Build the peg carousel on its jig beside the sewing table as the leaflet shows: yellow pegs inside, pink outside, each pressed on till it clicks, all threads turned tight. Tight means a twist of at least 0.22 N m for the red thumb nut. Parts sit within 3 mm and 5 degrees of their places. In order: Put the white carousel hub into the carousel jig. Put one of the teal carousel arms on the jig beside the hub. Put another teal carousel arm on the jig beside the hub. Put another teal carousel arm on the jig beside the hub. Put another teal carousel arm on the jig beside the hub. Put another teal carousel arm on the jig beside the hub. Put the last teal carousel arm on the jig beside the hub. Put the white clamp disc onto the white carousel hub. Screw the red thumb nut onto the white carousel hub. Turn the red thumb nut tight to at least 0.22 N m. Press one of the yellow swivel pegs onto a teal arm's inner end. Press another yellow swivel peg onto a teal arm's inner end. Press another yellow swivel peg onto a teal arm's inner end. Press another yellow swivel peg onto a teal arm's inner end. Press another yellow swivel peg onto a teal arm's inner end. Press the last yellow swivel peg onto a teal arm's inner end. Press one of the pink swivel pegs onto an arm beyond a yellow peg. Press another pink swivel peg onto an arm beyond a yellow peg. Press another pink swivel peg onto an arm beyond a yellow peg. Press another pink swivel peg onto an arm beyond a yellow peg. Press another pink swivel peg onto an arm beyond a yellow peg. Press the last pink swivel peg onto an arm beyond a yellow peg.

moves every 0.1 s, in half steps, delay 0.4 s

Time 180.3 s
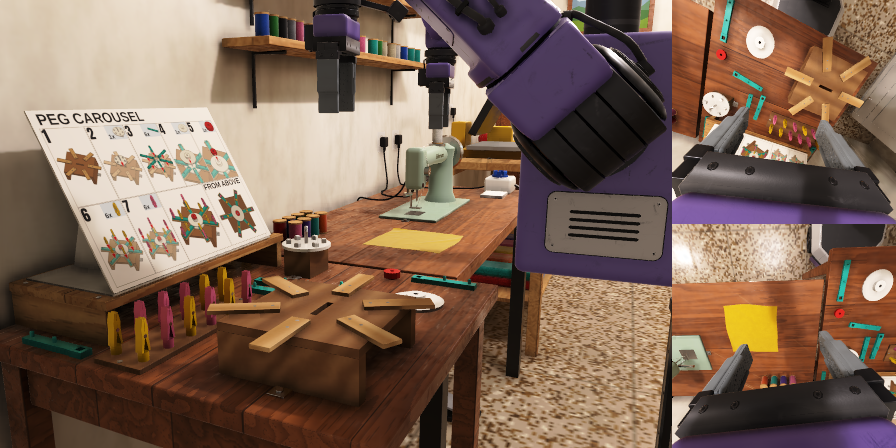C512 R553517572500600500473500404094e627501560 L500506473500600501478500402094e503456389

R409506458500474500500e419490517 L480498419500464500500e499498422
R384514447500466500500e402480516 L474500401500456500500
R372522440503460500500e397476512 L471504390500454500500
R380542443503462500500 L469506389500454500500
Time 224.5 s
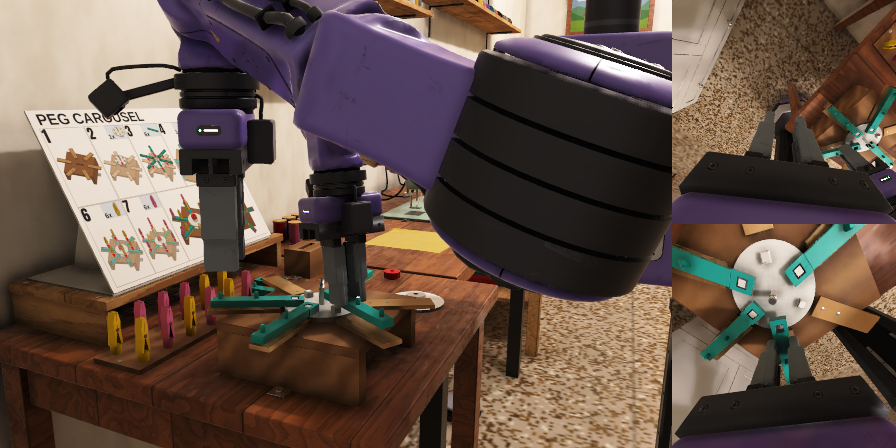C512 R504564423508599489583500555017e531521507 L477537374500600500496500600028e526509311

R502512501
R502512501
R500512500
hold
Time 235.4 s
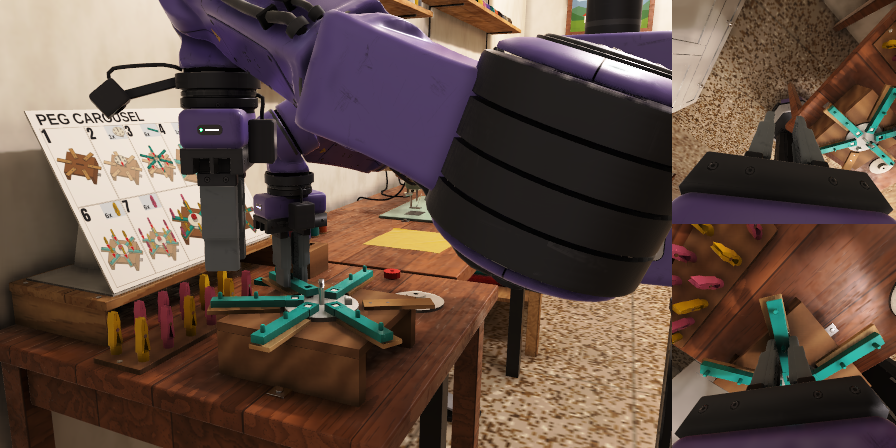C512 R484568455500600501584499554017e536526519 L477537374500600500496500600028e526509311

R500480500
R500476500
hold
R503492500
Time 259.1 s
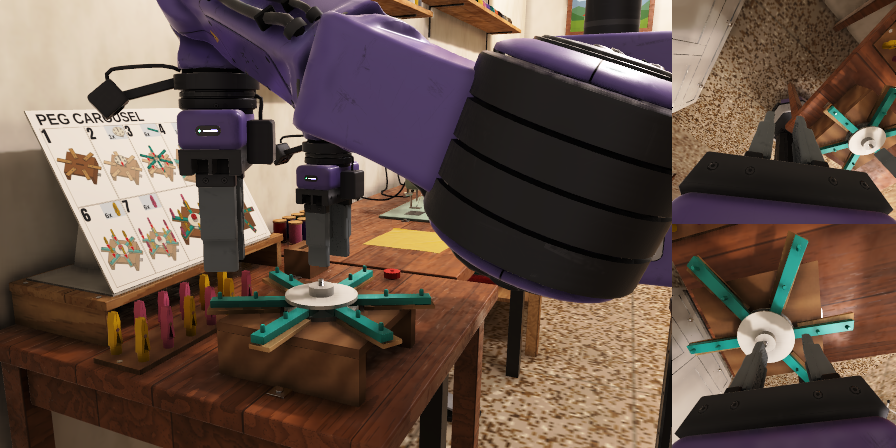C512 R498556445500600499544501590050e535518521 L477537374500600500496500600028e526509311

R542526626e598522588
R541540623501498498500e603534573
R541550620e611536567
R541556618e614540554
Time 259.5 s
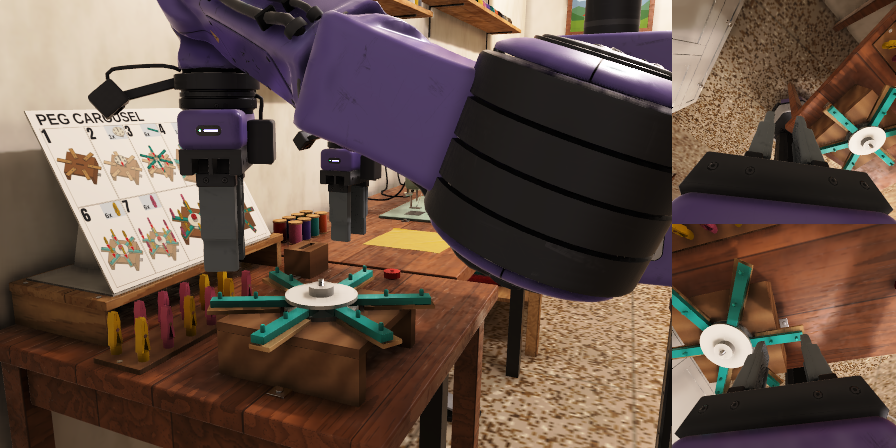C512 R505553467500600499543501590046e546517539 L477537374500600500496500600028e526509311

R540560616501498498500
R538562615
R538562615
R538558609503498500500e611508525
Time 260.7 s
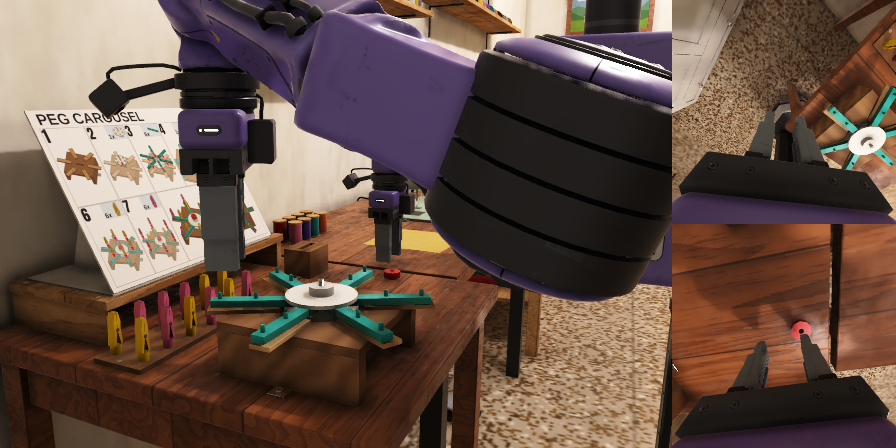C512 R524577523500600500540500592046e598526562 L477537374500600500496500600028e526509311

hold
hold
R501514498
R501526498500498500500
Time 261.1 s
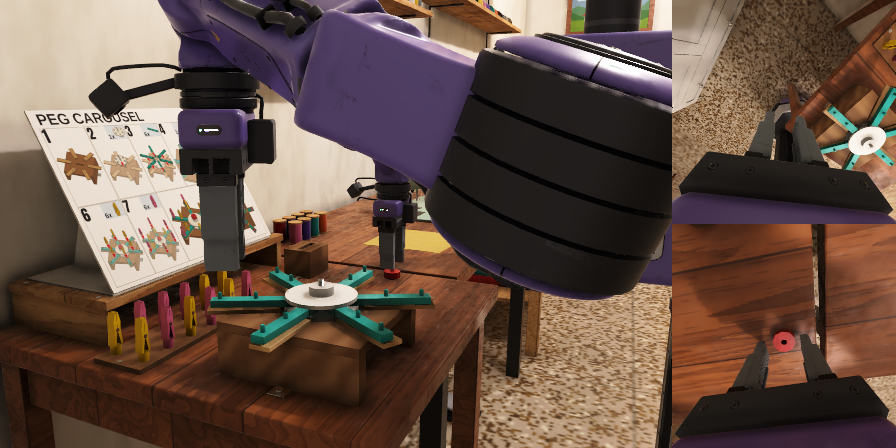C512 R526582529500600500540500592046e602524563 L477537374500600500496500600028e526509311

R501532498
R501528498
R501518498499500502500
R500510500499500502460
R500504500500500500460
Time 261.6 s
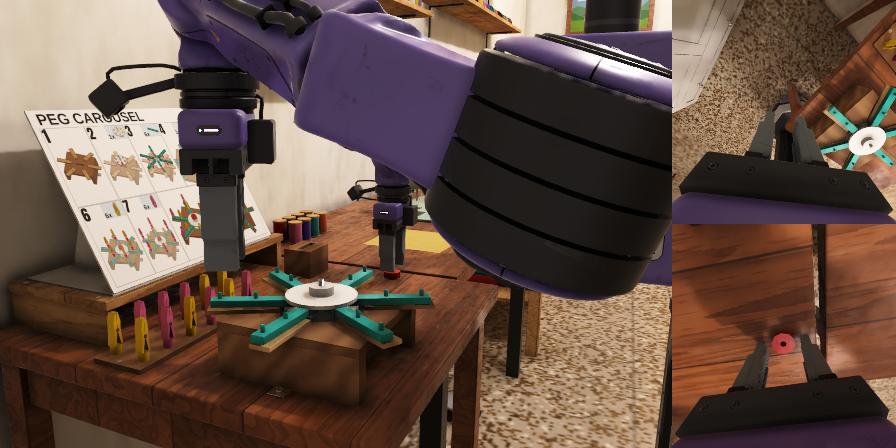C512 R526584529500600500540500592046e603524563 L477537374500600500496500600028e526509311

R500504500500500500466
hold
hold
hold
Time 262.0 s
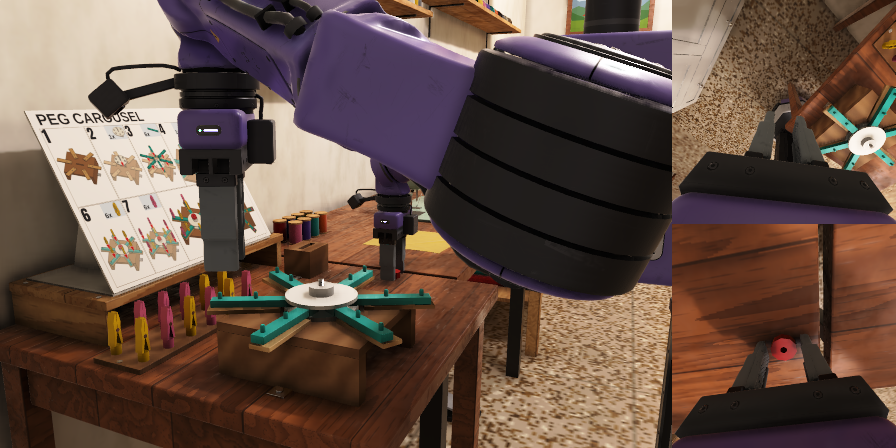C512 R526588529500600500540500592034e603525563 L477537374500600500496500600028e526509311

R500502500
R500490500
R498476496
R491456474500492500500
R482444447500484500500
R473438418500476500500e433520492
R466436399500472500500e410524485
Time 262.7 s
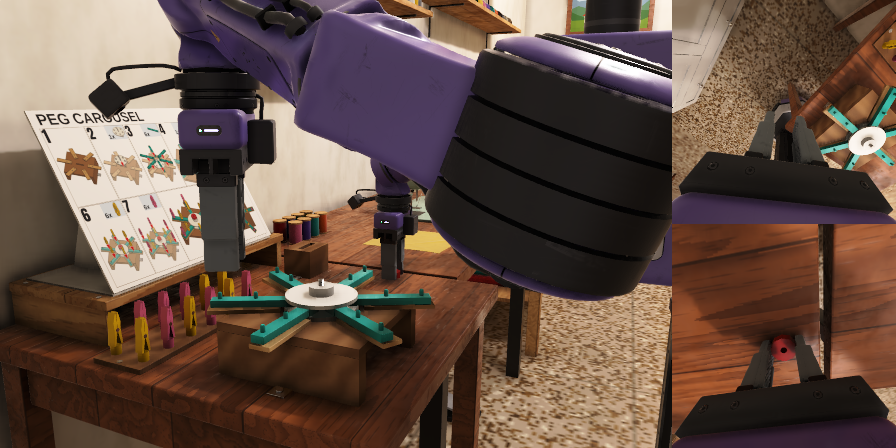C512 R526588529500600500540500592032e603525563 L477537374500600500496500600028e526509311

R462436388500470500500e394518479
R460436384500470500500e385510471
R462438382500470500500
R462440382500468500500
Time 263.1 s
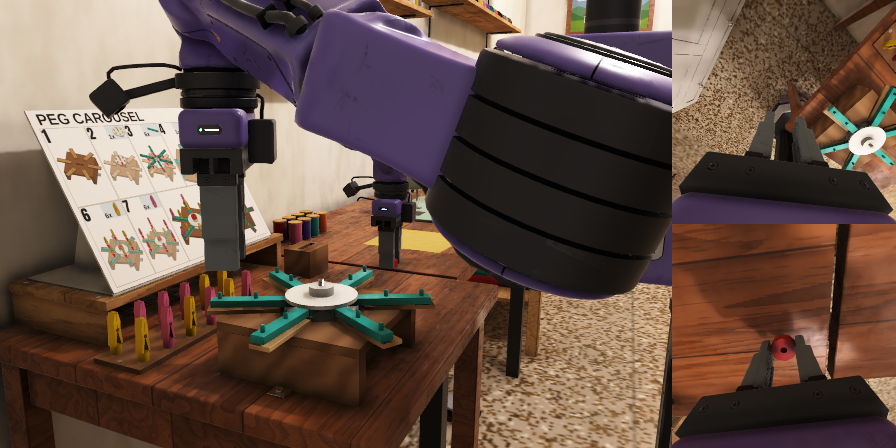C512 R524579522500600500533500594032e597525562 L477537374500600500496500600028e526509311

R462442379500468500500e377480446
R460448378500468500500e381478436
R458456374499470502500e385480425
R458464374499470502500e393482415
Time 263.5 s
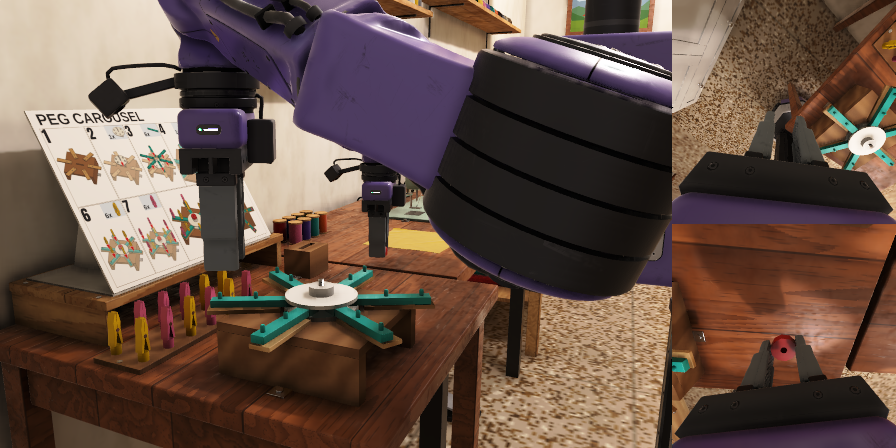C512 R517568502500600500516500599032e578528558 L477537374500600500496500600028e526509311

R458474371499470502500e403488408
R458484374499470502500e414494401
R462492379499470502500e426500399
R464496389499474502500e441506404
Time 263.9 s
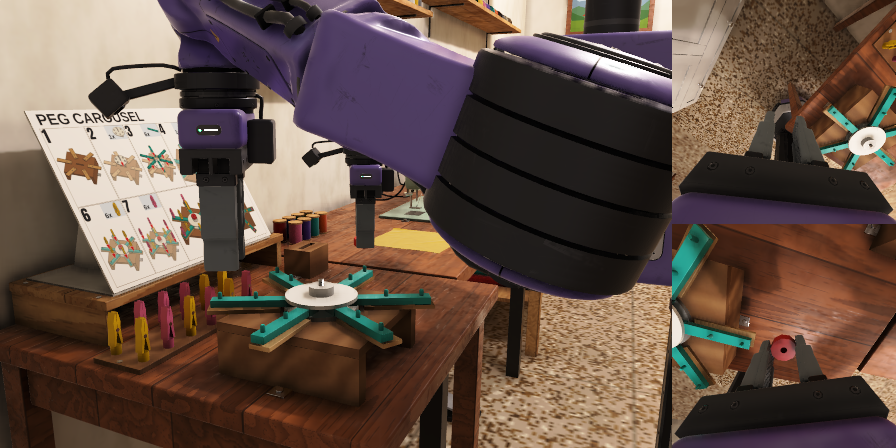C512 R510559482500600500497500600032e557524548 L477537374500600500496500600028e526509311

R467500400499476502500e454508410
R471502411499480502500e464510416
R475504425497482500500
R478508436497486500500
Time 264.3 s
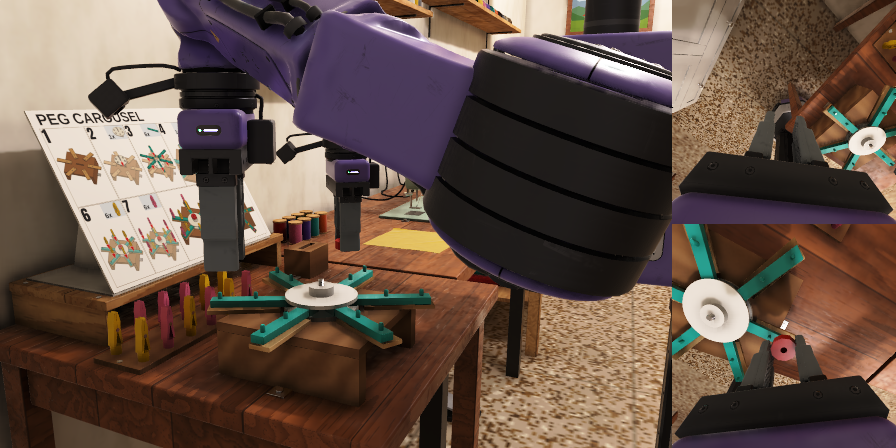C512 R503556460501600500479500598032e541522532 L477537374500600500496500600028e526509311

R484510452497490500500
R486512464499494502500
R491510479
hold
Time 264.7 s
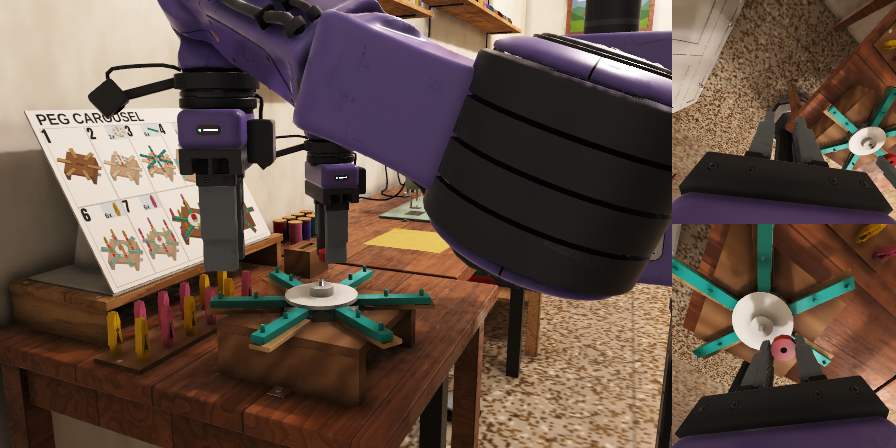C512 R498556444500600501467500594032e534522517 L477537374500600500496500600028e526509311

hold
hold
hold
R502504501
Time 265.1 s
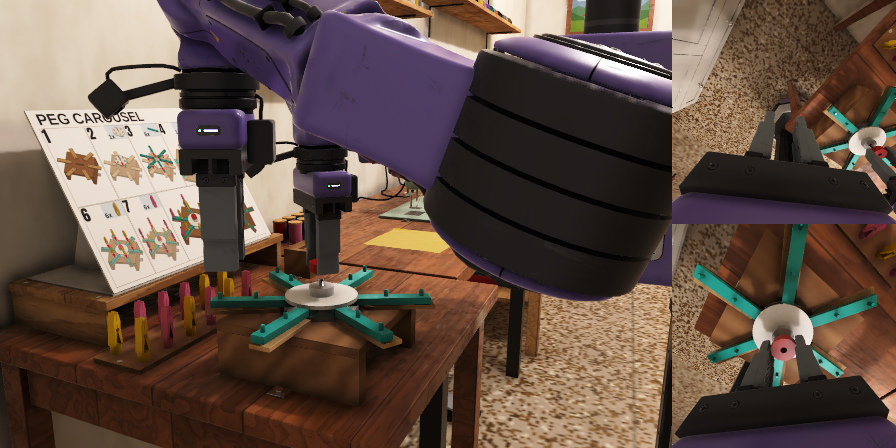C512 R496557438501600500462500593032e532524510 L477537374500600500496500600028e526509311

R502506501
R502510501
R502510501
R502510501
R500510500
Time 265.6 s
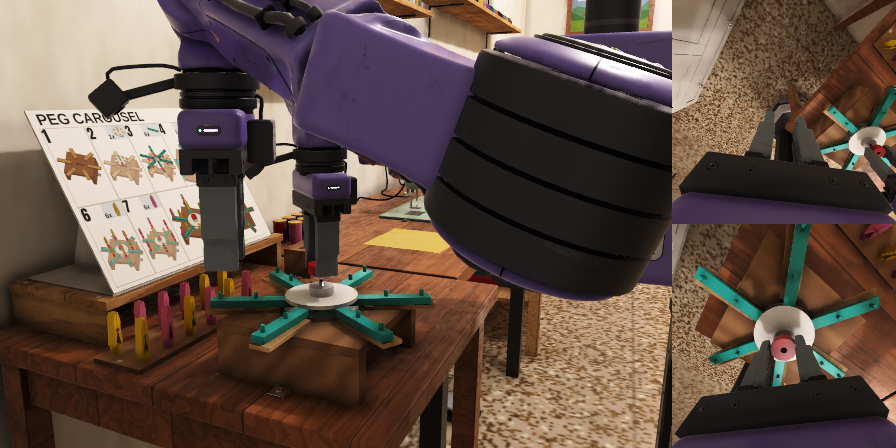C512 R495558437500600500462500593032e532524510 L477537374500600500496500600028e526509311

hold
R500504500500508500500
R500502500500544500500e499492504
R500502500500586500500
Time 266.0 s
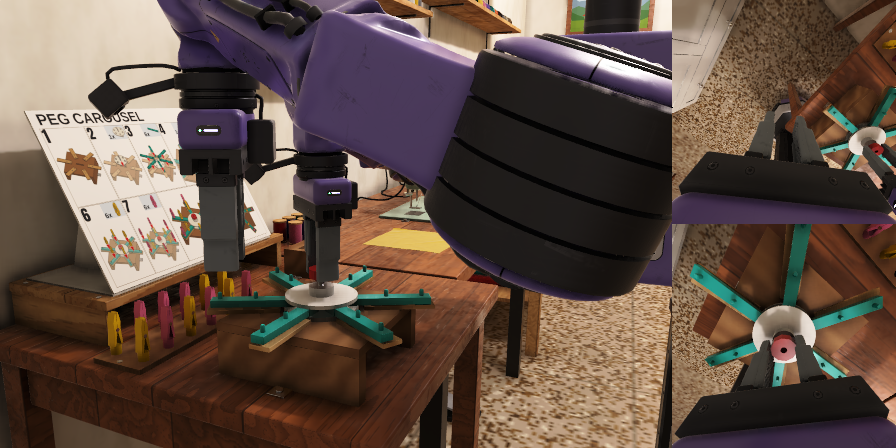C512 R496560437500600500462500593032e533525510 L477537374500600500496500600028e526509311

R500502500500618500500e494464510
R500502500500632500500
R500502500500634500500e495456512
R500502500500636500500
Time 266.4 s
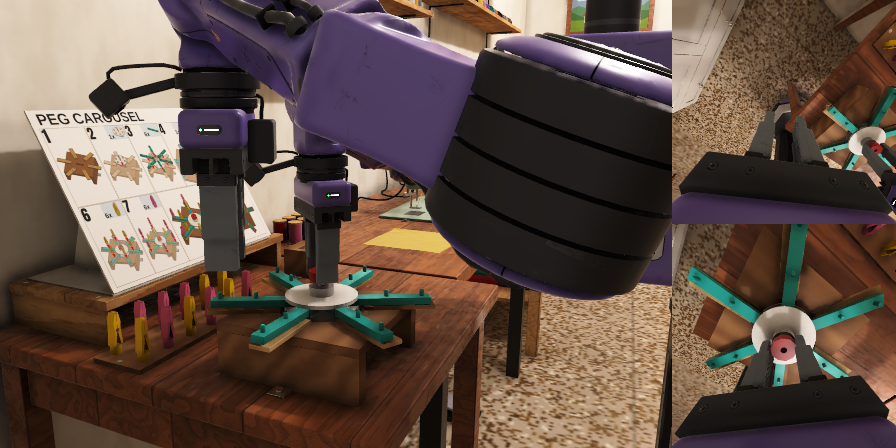C512 R496560437500600500469500595032e533525510 L477537374500600500496500600028e526509311

R500502500500634500500e496454507
R500502500500636500500
R499502502500636500500e497454503
R499502502500636500500
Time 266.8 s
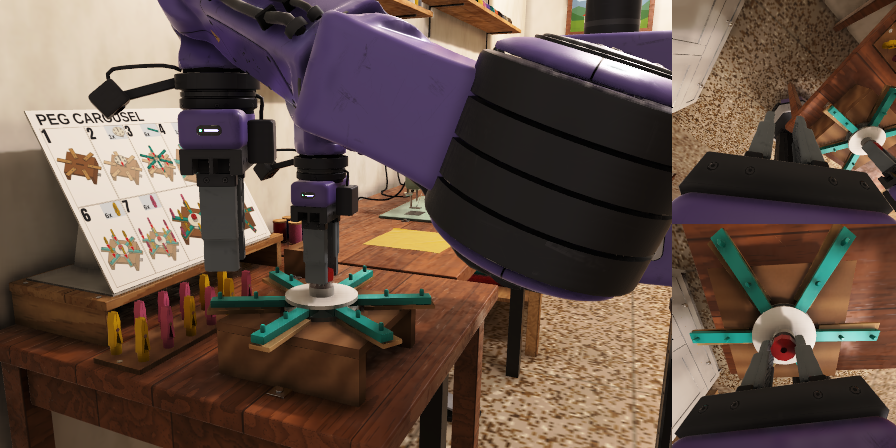C512 R496560437500600500539500592032e532518512 L477537374500600500496500600028e526509311

R499502502500634500500e500454500
R499502502500634500500
R499502502498634499500e501454496
R500502500500636500500e502454494
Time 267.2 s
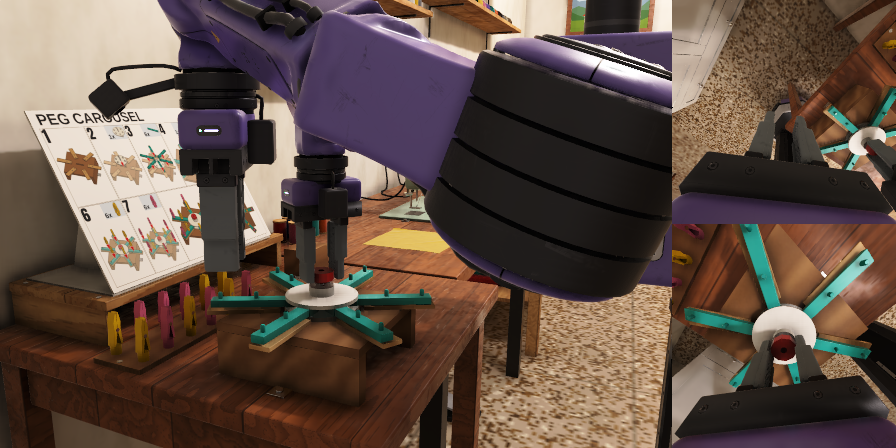C512 R495560437500600500593500537032e531509513 L477537374500600500496500600028e526509311

R500502500500636500500
R502502501498636499500e505450491
R502502501498634499500
R502504501500634500500e507450485
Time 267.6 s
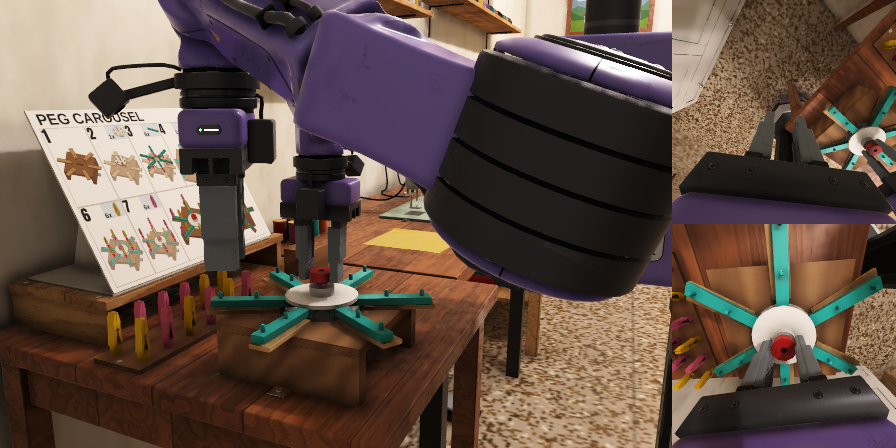C512 R495560437500600500592500460032e531500513 L477537374500600500496500600028e526509311

R502502501500634500500
R502502501500636500500e510452482
R502504501498636499500
R501502498498628499500e513454479
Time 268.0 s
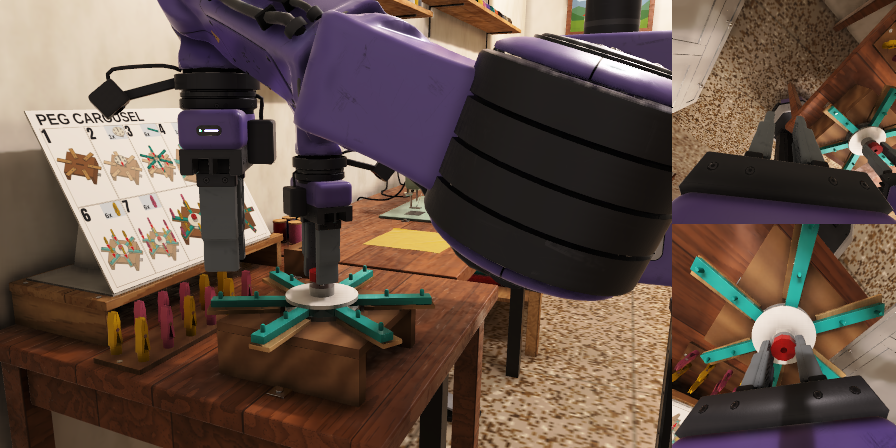C512 R495560437500600500535500406032e532491511 L477537374500600500496500600028e526509311

R501502498500590500500
R501502498500548500500
hold
hold
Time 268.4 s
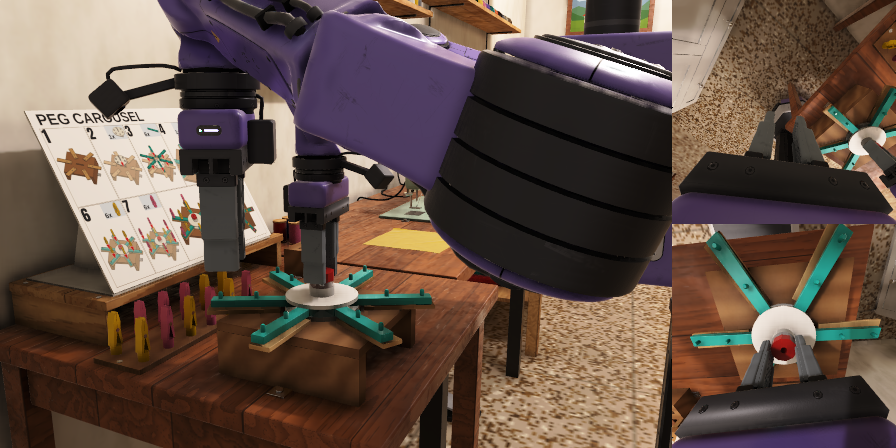C512 R495560437500600500467500406032e534483508 L477537374500600500496500600028e526509311

hold
hold
R501502498500498500510
R501502498500498500509
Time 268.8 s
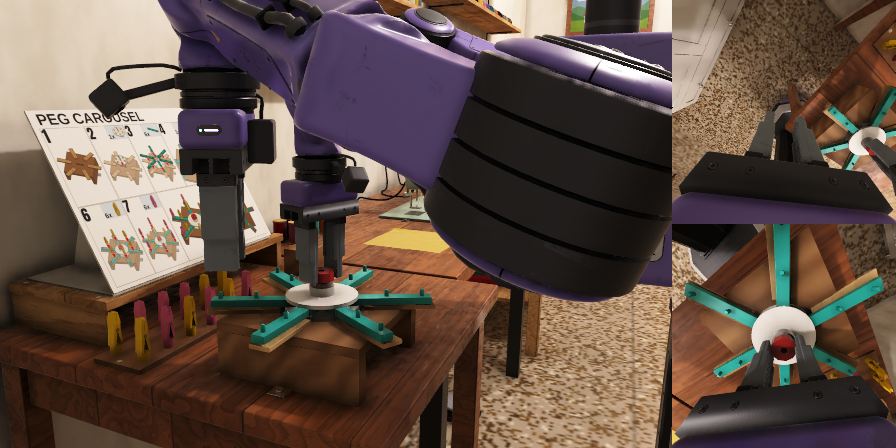C512 R495560437500600500426500433032e535478506 L477537374500600500496500600028e526509311

hold
R500500500
R500500500500476500500
R500500500500432500500e491530516
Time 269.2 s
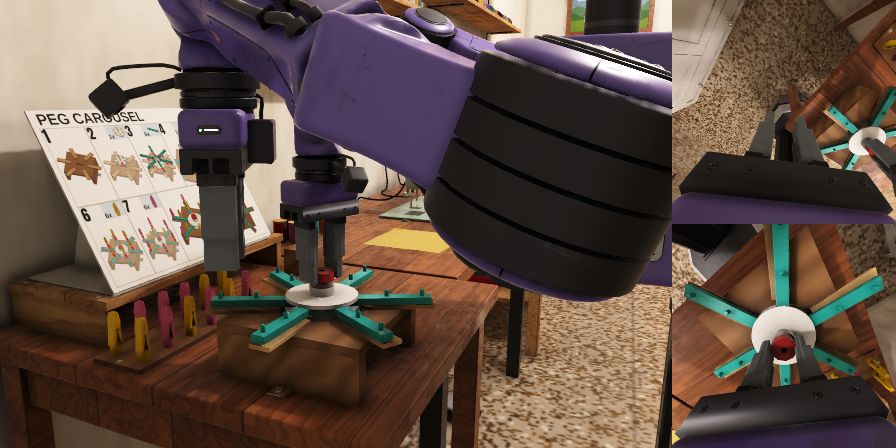C512 R495561437500600500425500434042e535478506 L477537374500600500496500600028e526509311

R500500500500394500500
R500500500500372500500e486556525
R499500502500366500500
R500500500500364500500e490558523
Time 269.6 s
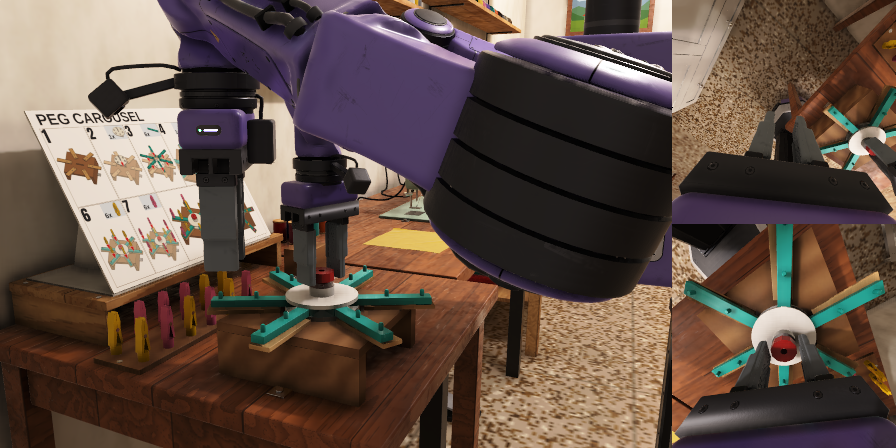C512 R495561437500600500430500428041e535478506 L477537374500600500496500600028e526509311

R500500500500362500500
R502500501500362500500e493560518
R500500500500362500500
R500500500500364500500e497556513
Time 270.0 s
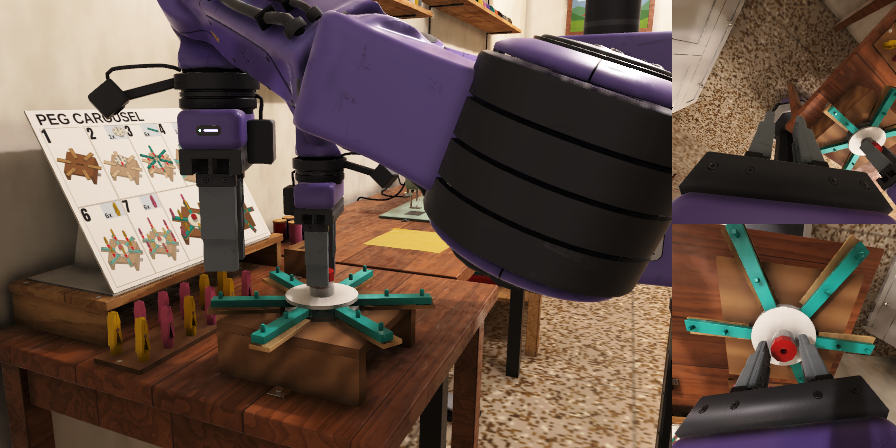C512 R495561437500600500496500400041e533486510 L477537374500600500496500600028e526509311

R500500500500364500500
R500500500499364502500e498554506
R500500500499362502500e497554503
R502500501499362502500e500558503
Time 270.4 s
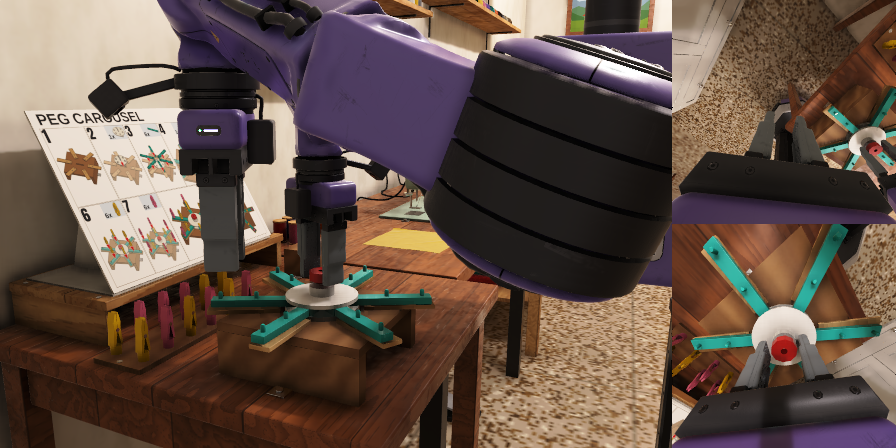C512 R495561437500600500570500428041e532496512 L477537374500600500496500600028e526509311

R502500501500362500500
R502500501502364501500e503554497
R500500500502364501500
R500500500500362500500e504554490
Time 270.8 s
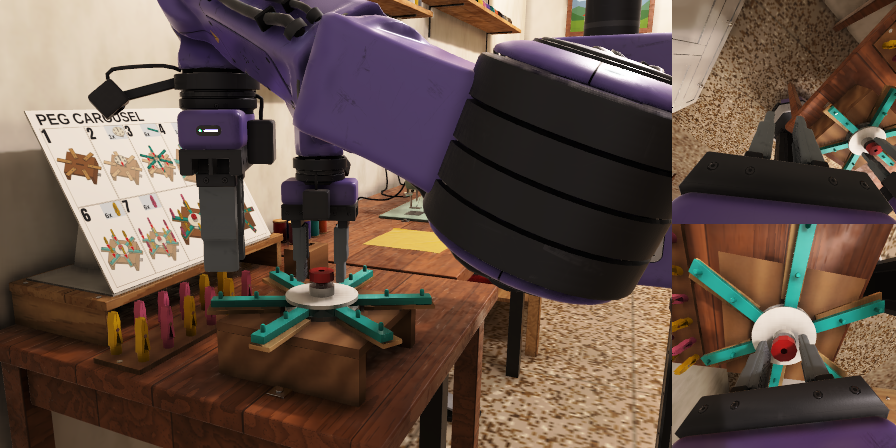C512 R495561437500600499600500501041e531505513 L477537374500600500496500600028e526509311

R500500500500362500500
R500500500499362502500e506552490
R501500498499364502500e507554485
R501500498499364502500
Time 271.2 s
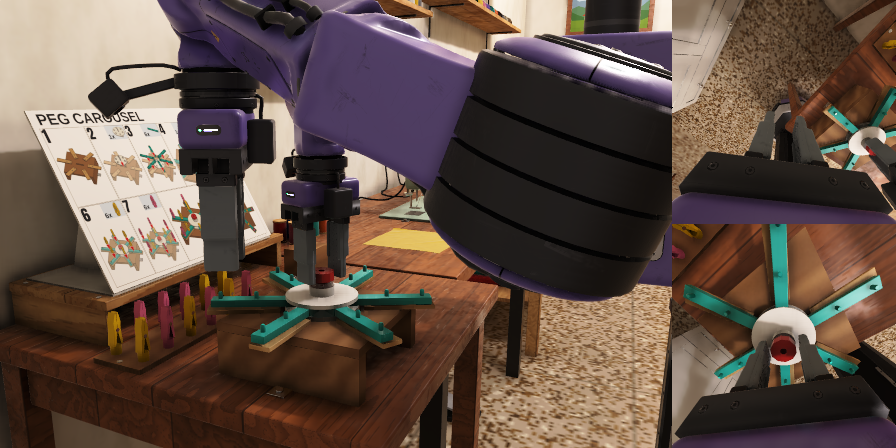C512 R495561437500600500569500573041e531513513 L477537374500600500496500600028e526509311

R500500500500364500500e509550481
R500500500502362501500
R500500500500362500500e506526490
R500500500499362502500e503510497
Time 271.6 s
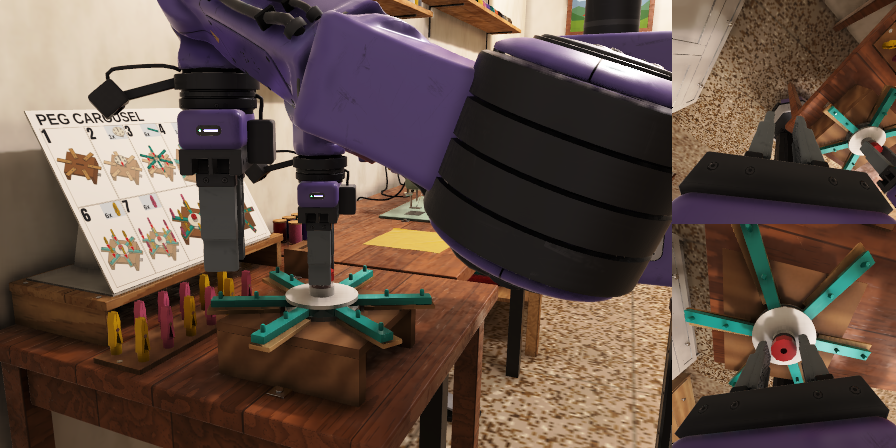C512 R495560437500600499495501600041e532522511 L477537374500600500496500600028e526509311

R502500501500364500500
R502500501500364500500e508528488
R502500501500386500500
R500500500500430500500
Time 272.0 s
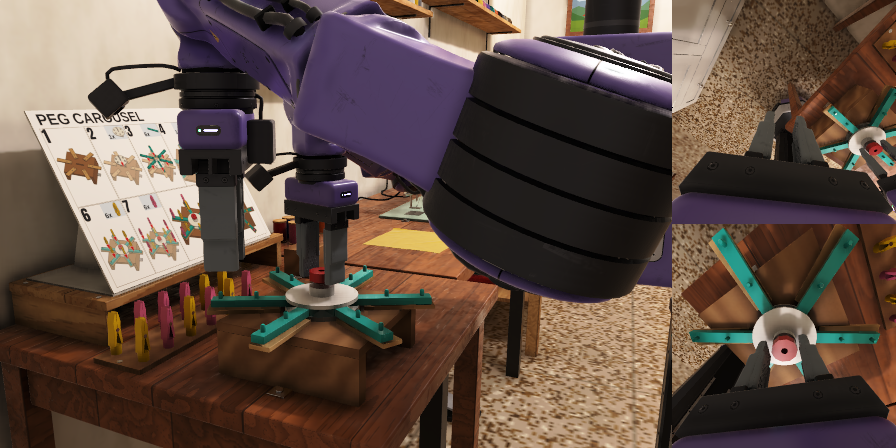C512 R495560437501600500424501565041e533529508 L477537374500600500496500600028e526509311

hold
hold
R500500500500498500500
hold
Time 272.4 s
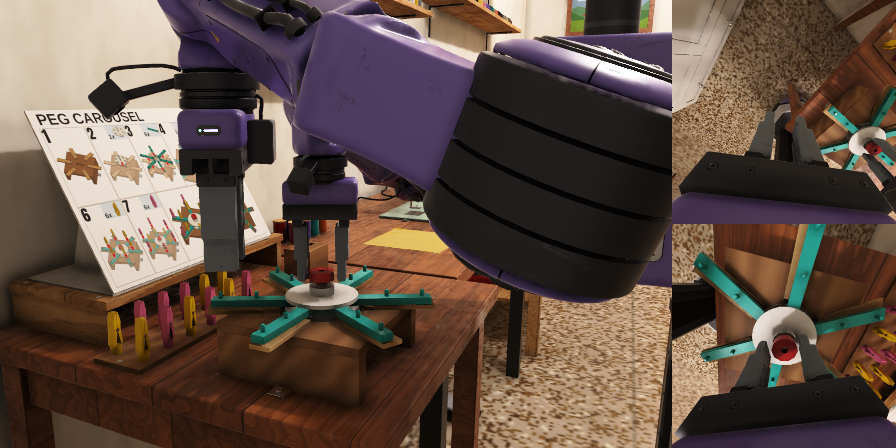C512 R496560437501600500400501503041e534533507 L477537374500600500496500600028e526509311

hold
R500500500500500500460
hold
hold
hold
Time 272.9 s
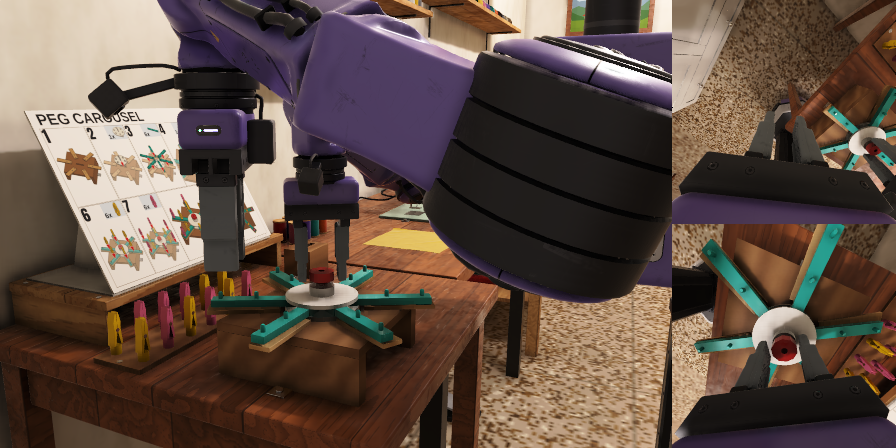C512 R495560437501600500401501489041e535534506 L477537374500600500496500600028e526509311

R502500501500508500500
R500500500500546500500
R500502500500588500500e494474516
R500502500500620500500
R500504500500632500500e491460519
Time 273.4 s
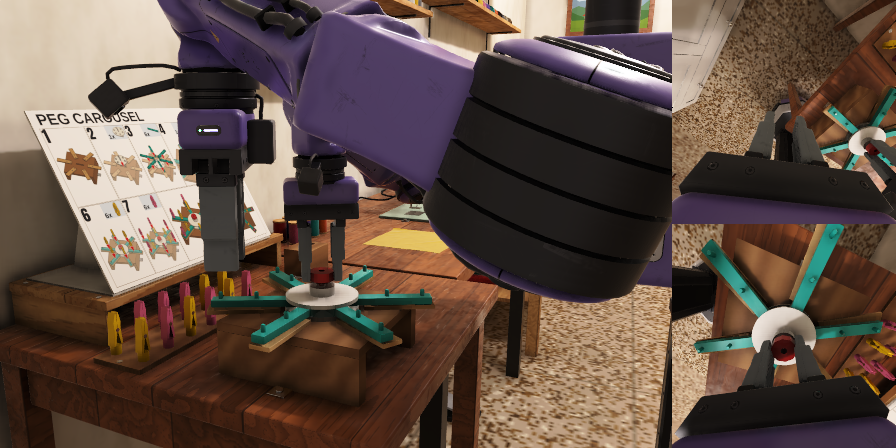C512 R495560437501600500401501489030e535534506 L477537374500600500496500600028e526509311

R500504500500636500500
R500504500500638500500e493458518
R500504500500638500500
R499504502500638500500e494456513
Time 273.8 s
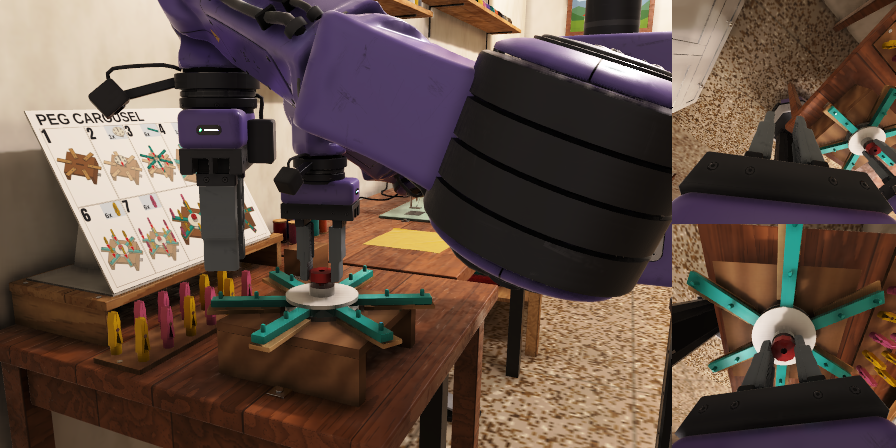C512 R495560437500600500402500520030e534530508 L477537374500600500496500600028e526509311

R499504502500636500500
R499504502501636498500e496454510
R499504502501638498500e498454509
R499504502500638500500
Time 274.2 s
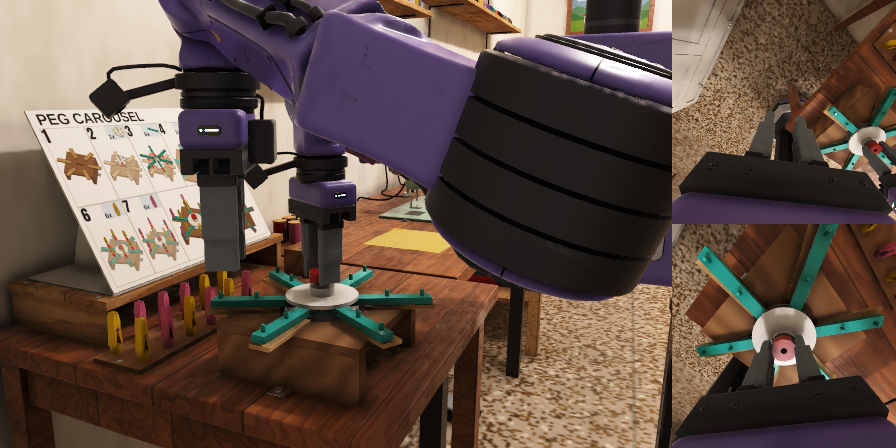C512 R495560437500600499446501584030e532522511 L477537374500600500496500600028e526509311

R499504502500638500500e497450503
R499504502500638500500e499454502
R500504503498638499500
R502504501498638499500e501450498
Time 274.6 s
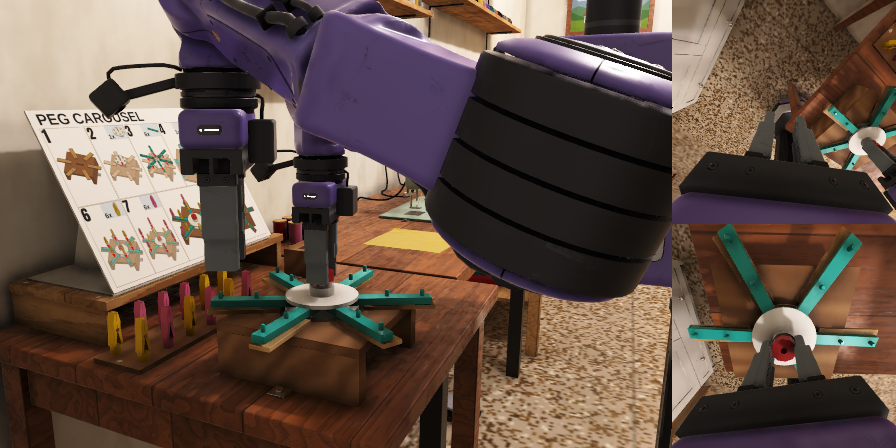C512 R495561437500600500533500594030e531513513 L477537374500600500496500600028e526509311

R502504501498638499500e503448497
R502504501501636498500e502454491
R502504501501636498500
R502504501498636499500e505448488
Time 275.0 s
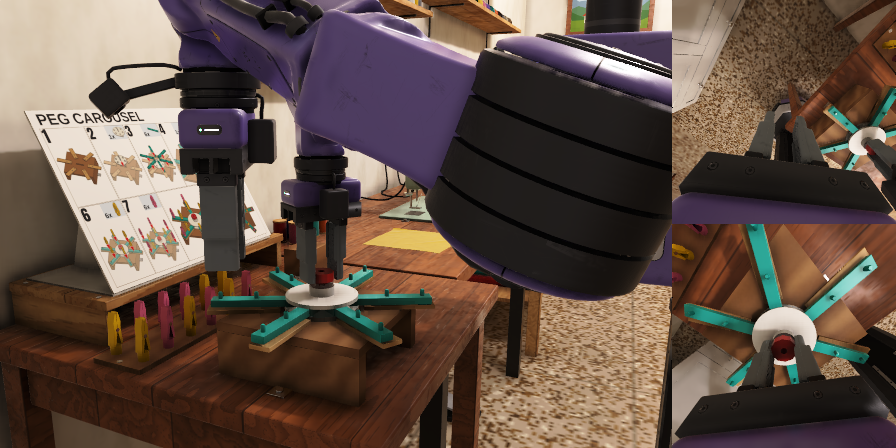C512 R495561437499600500591501541030e531505513 L477537374500600500496500600028e526509311

R502504501498638499500e506448487
R500504500498638499500
R500504500498638499500e509450481
R500504500498638499500
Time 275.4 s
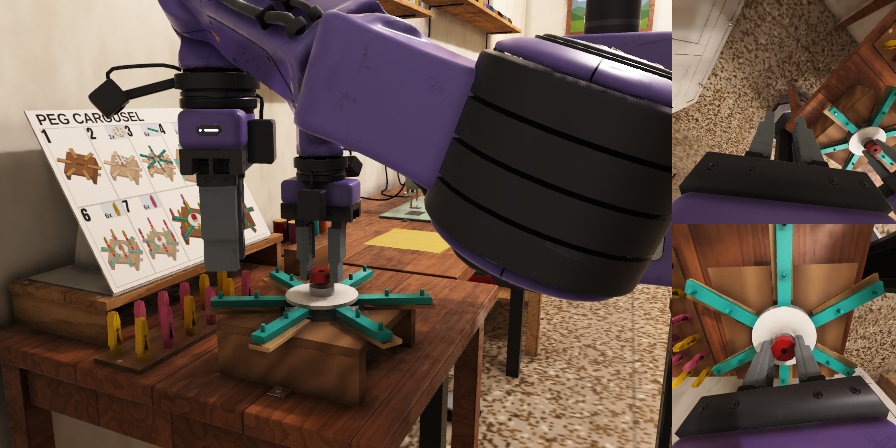C512 R495561437500600500593500463030e532496512 L477537374500600500496500600028e526509311

R500504500498638499500e511452475
R501504498500636500500
R501504498500636500500e515452471
R500504500500630500500
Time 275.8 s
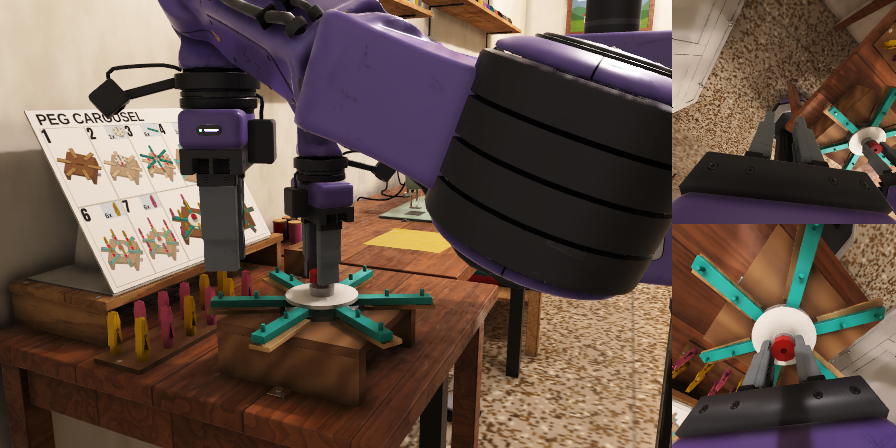C512 R495561437500600500537500407030e533486510 L477537374500600500496500600028e526509311

R500504500500592500500
R500504500500550500500
hold
hold
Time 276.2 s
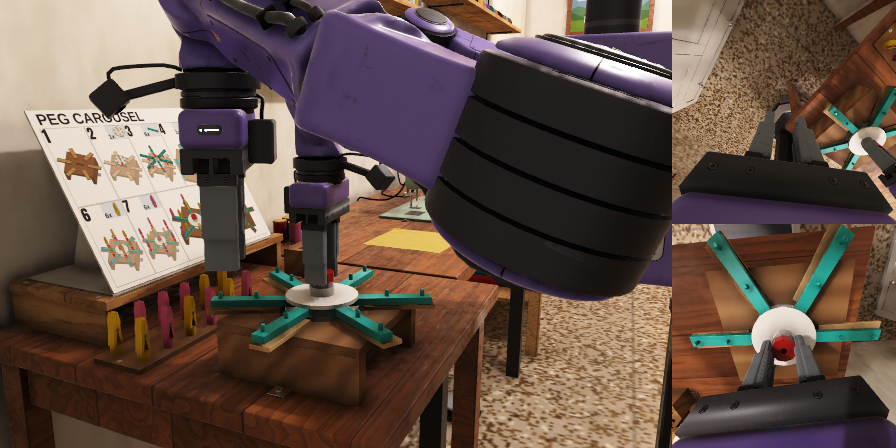C512 R495561437500600500459500409030e535477505 L477537374500600500496500600028e526509311

hold
hold
R500504500500498500510
hold
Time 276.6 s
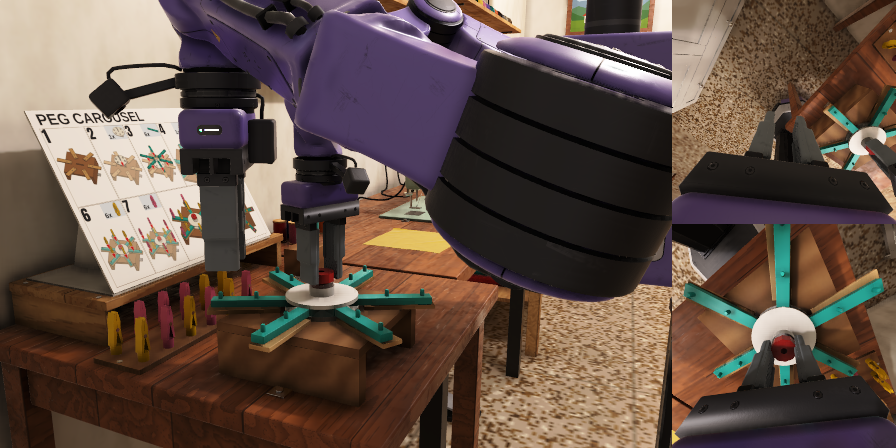C512 R495561437500600500426500433030e537472502 L477537374500600500496500600028e526509311

hold
hold
R503500500500476500500e495514512
R503500500500432500500
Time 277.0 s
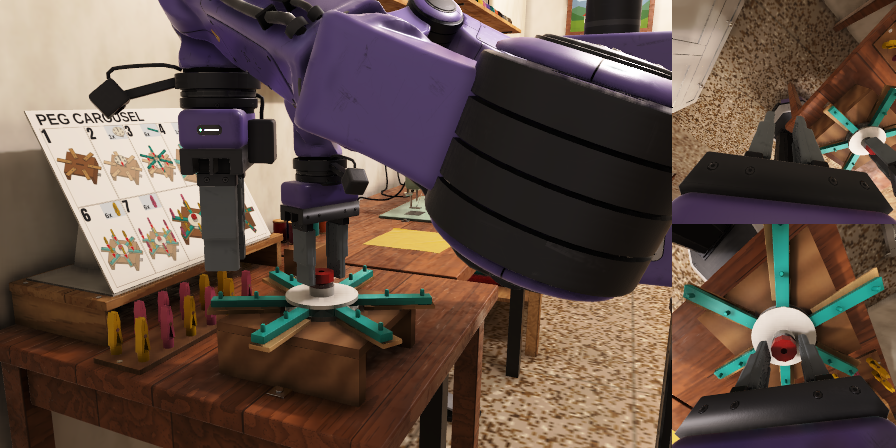C512 R495561437500600500425500434040e537472502 L477537374500600500496500600028e526509311

R500500500500394500500e484546531
R500498500500372500500
R500500500500364500500e484556534
R500500500500362500500
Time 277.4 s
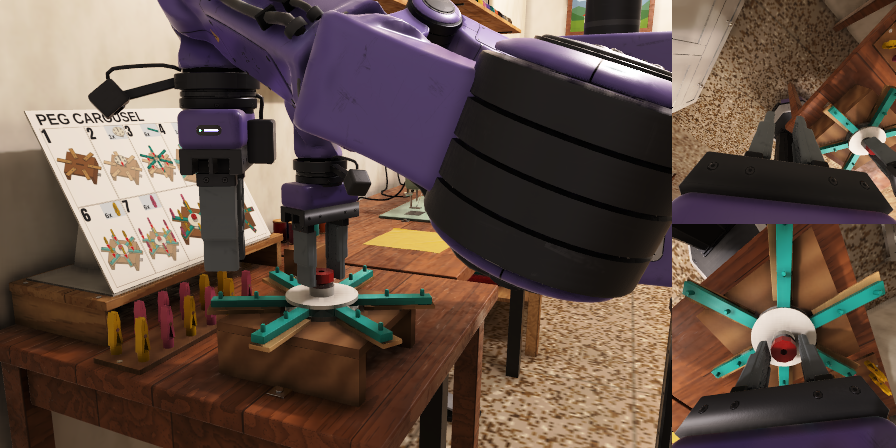C512 R495561437500600500430500428040e537473502 L477537374500600500496500600028e526509311

R500500500500362500500e486560525
R499500502500364500500
R499500502500364500500e490558518
R500500500500364500500
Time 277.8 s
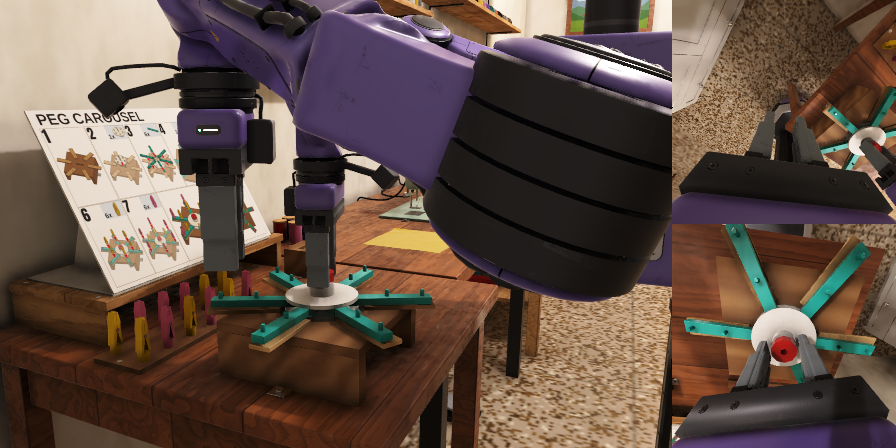C512 R496561437500600500497500400040e534480507 L477537374500600500496500600028e526509311

R500500500500364500500e494554513
R500500500500362500500e495556512
R500502500500362500500
R500500500499362502500e496556505
